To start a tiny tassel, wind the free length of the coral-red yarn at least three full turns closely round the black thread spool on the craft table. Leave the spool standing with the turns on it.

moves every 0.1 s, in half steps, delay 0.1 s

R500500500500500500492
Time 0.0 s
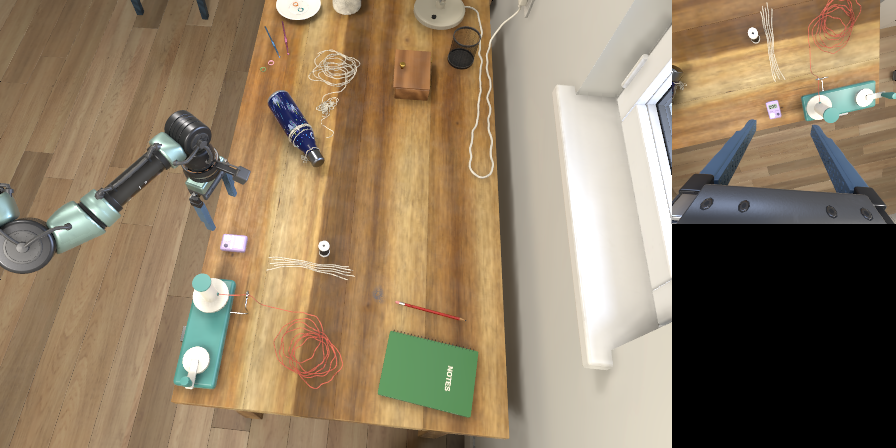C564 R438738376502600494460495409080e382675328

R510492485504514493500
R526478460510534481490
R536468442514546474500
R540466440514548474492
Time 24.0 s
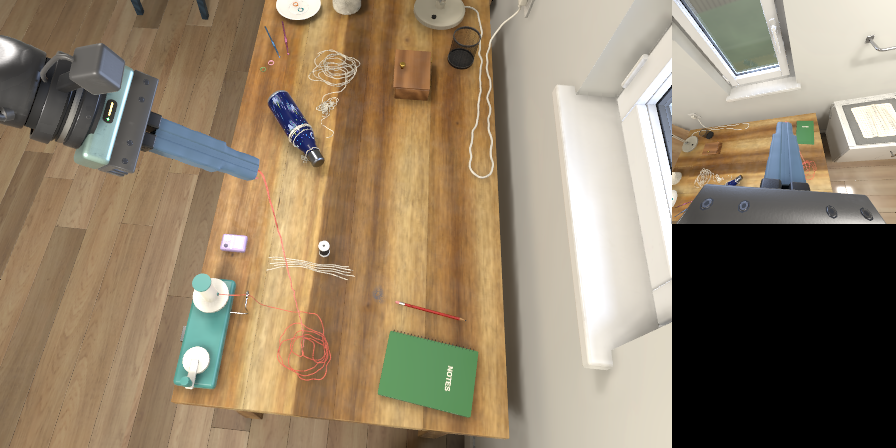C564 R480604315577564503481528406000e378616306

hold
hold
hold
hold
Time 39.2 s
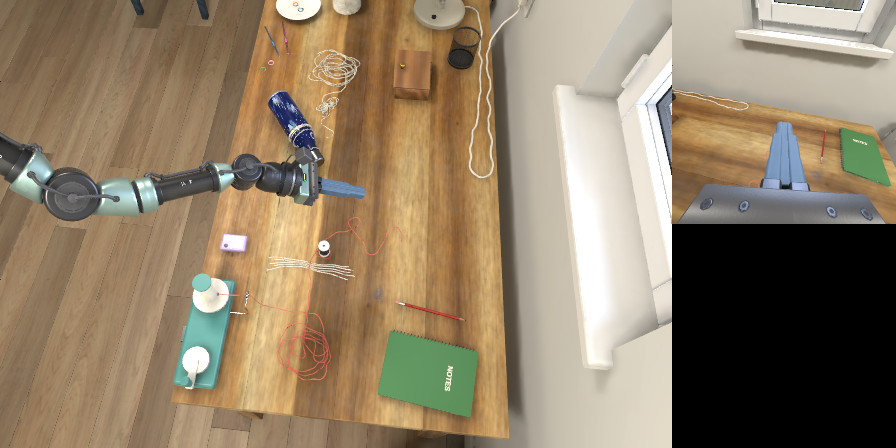C564 R514733380592540504504500400000e390680352

R457512406
R437514418
R421516437
R407516457499500502500
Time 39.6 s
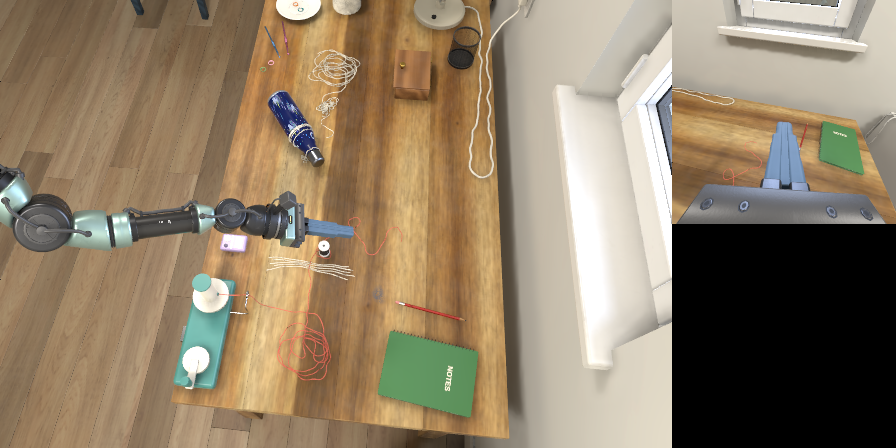C564 R505736359592539504504500400000e379683340

R399516481
R396516503499500502500
R401514531501500503500
R411516552500500504500
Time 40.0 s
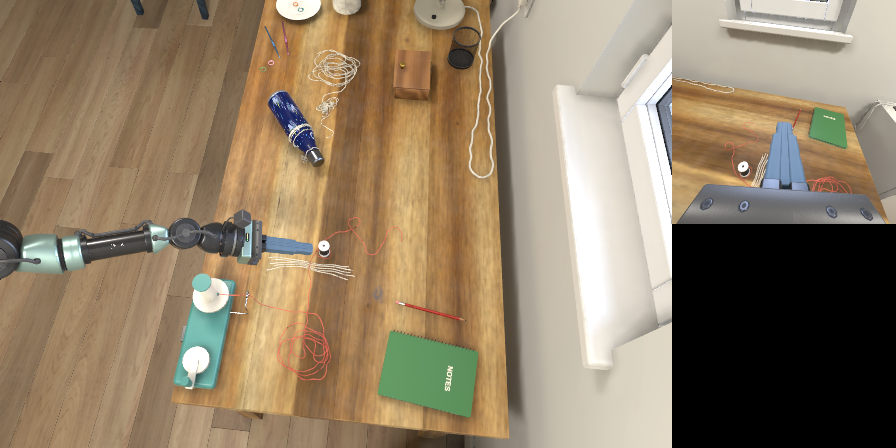C564 R481740354592540504504500400000e352689332

R425516571
R442516587
R465516599500500504500
R488516603
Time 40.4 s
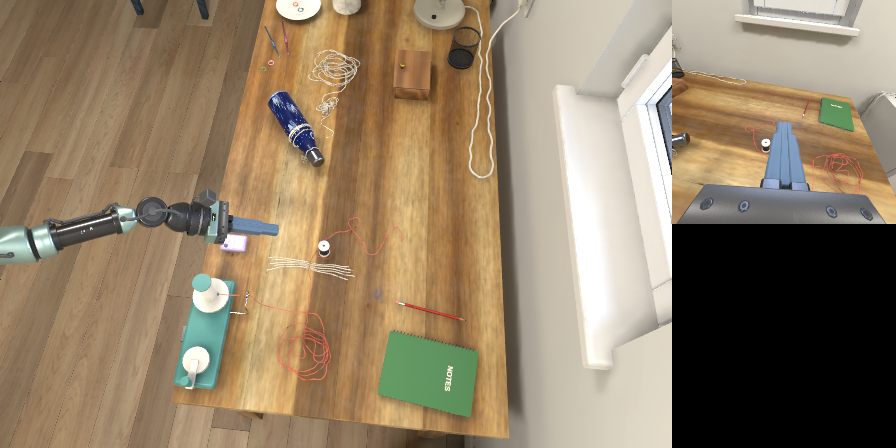C564 R466743371591542504504500400000e343694339

R507514592e516526568
R522512573499500502500e518524571
R522510555e518516560
R518508539501500503500e513510548
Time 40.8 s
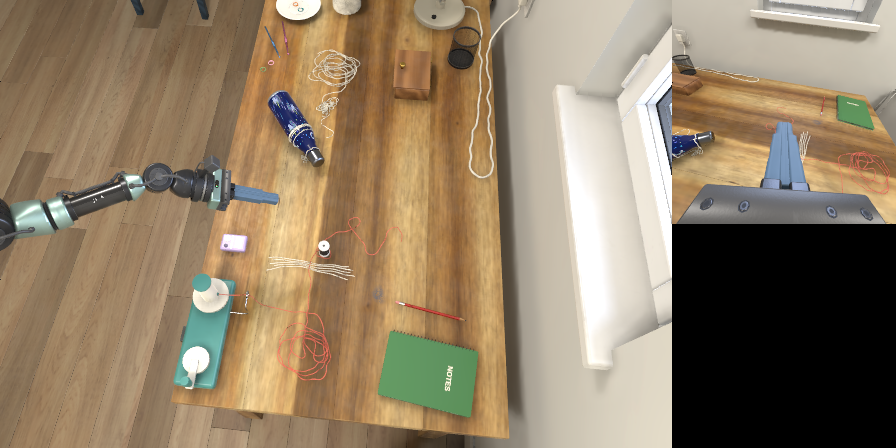C564 R467746388590543504504500400000e346698350

R509504521e505506528
hold
R501500498
hold
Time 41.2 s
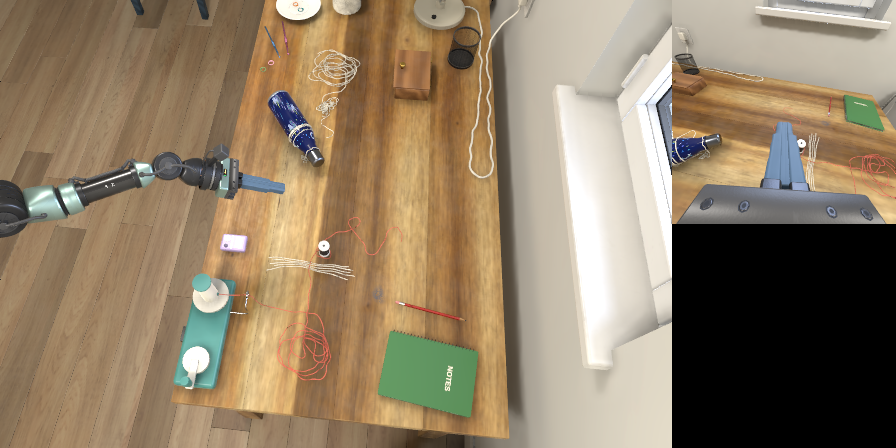C564 R469747394589544504504500400000e348700357

R500500500500500500510
R512488499499500502508
R528474499499498502500e509502525
R535466503501498503500
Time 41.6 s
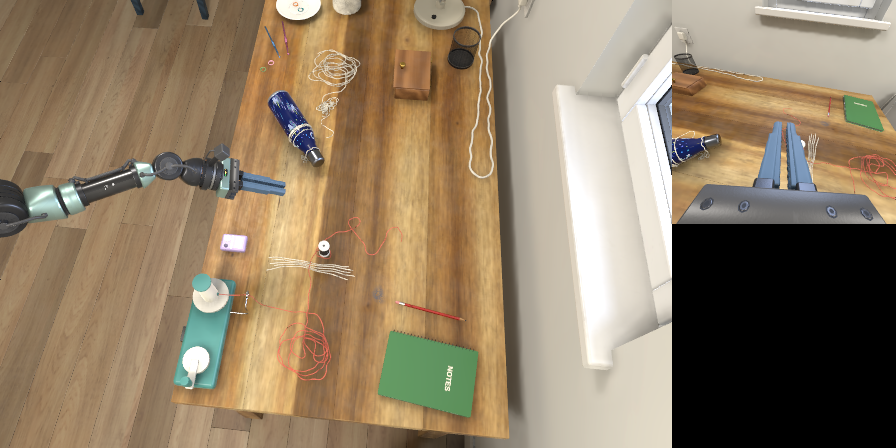C564 R471746393589545504504500400007e348700358

R536466501501498503504
R537468499498498504500e536494492
R541462500498498504500e561482455
R548452499501498503500e572474448
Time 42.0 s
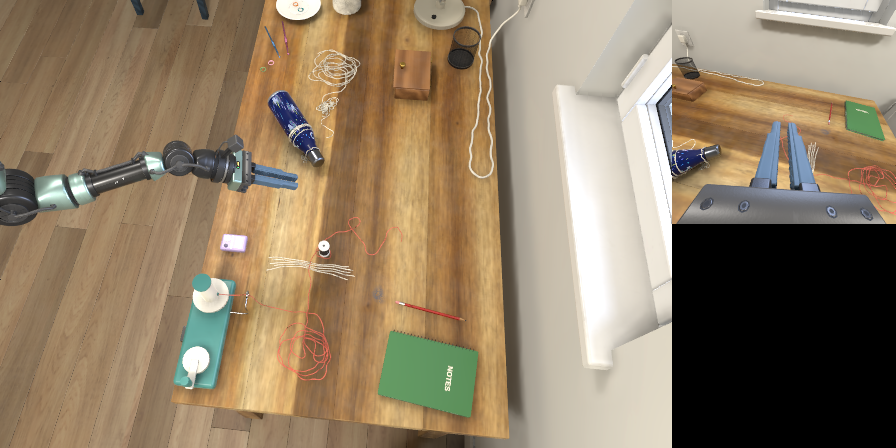C564 R480738393588548505506499400010e357698358

R555448500500498504505e577468455
R564440503499498506500
R572432502499496506506
R574430502499496506500
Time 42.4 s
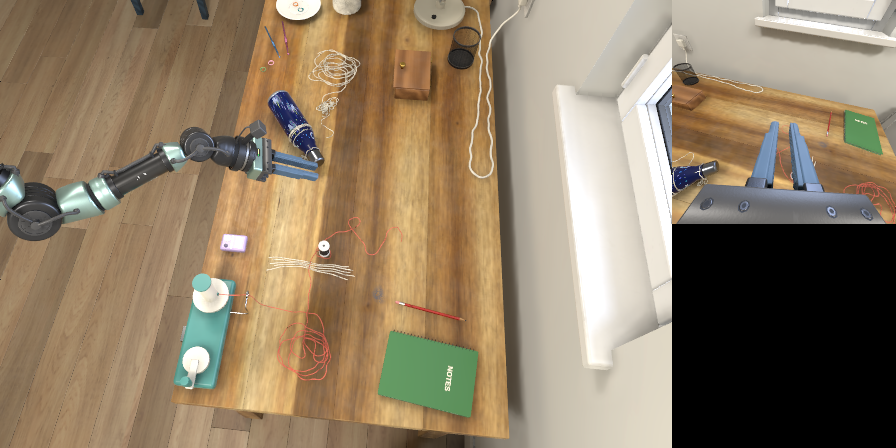C564 R493725394586551506508499400021e376689350

R575430500501496507505
R574430502501498507500
R574428502499498506505
R574428502499496506500
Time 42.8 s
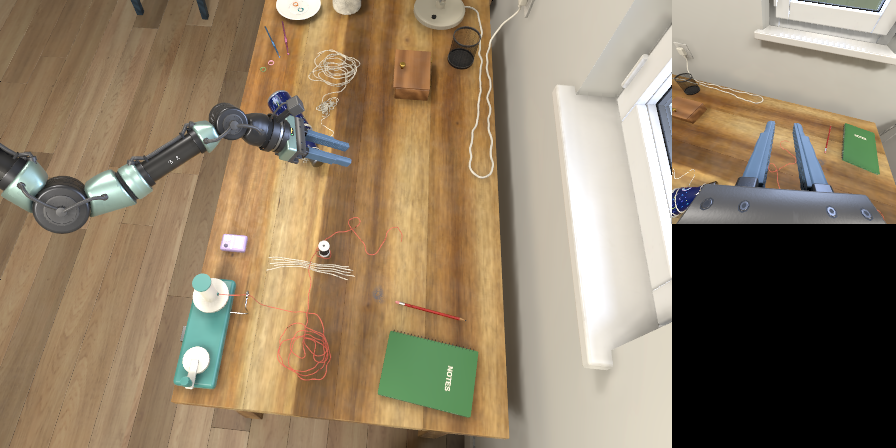C564 R509710394583556508510500400031e395673349

R573430499499496506505
R572430501499496506500
R567434502499498506503
R556444501500498504500
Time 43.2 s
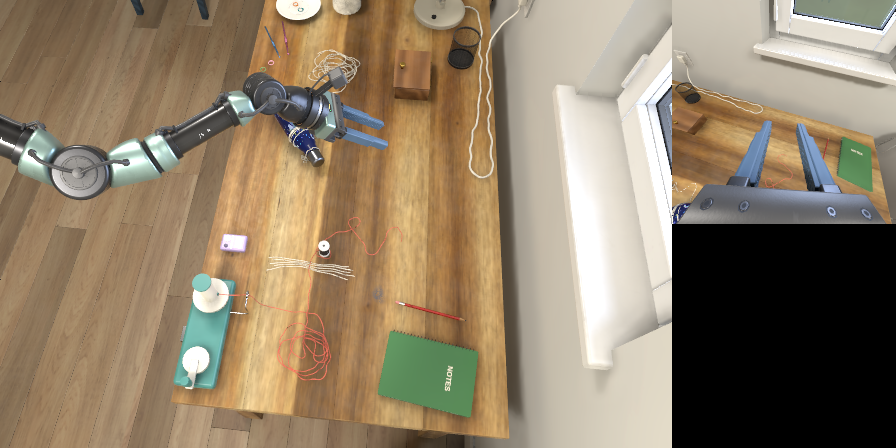C564 R526694394580560510513499401039e409655356

R541462500501498503500
R523476499
R512488499499500502500
R505496498
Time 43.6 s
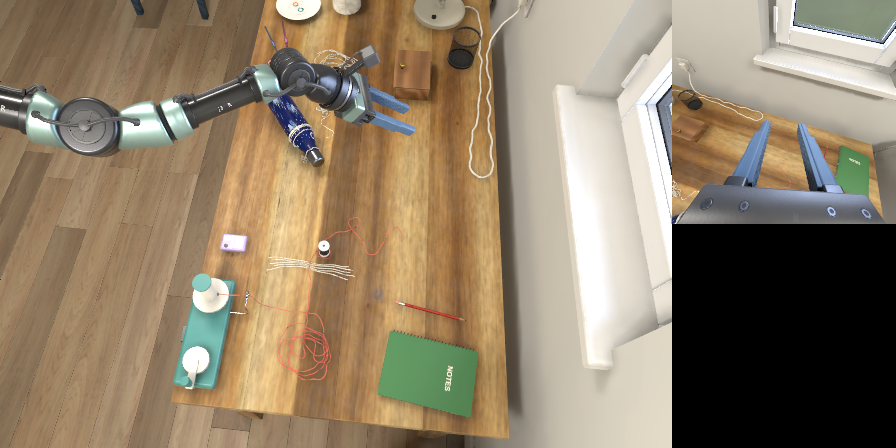C564 R533686395578561511514500401039e413647363

hold
hold
hold
hold
R501502498
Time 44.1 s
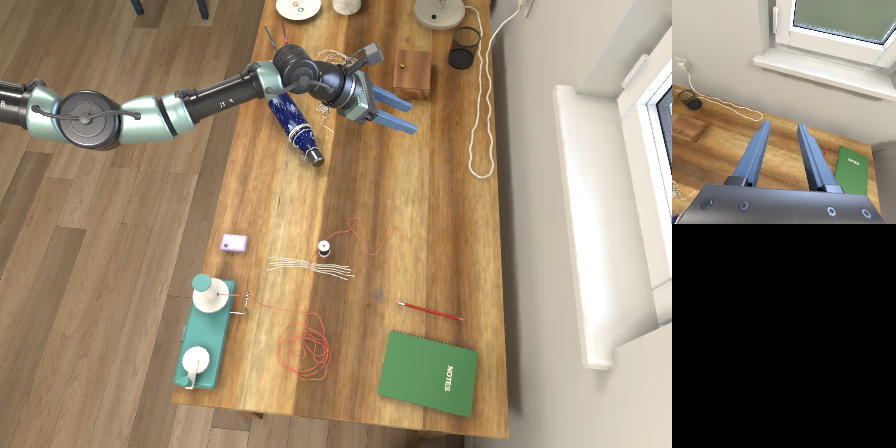C564 R534686395578562510514500401039e413646363

hold
R500500500
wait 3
R500502500
R500508500e498512499
